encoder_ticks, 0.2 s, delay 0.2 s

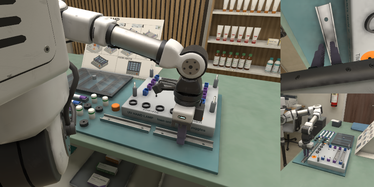R joints -41 103 96 131 84 77 2, 574 -145 28, 0 0 -100, 100 -1 0, 15. Torso joints 621. Base. Camera 145 -184 394, 82 32 -48, 36 -93 1
1579,3220,3141,3537,3004,2923,2075,15,621,0,0,2048

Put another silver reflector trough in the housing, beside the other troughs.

1579,3220,3142,3537,3005,2922,2074,0,621,0,0,2048
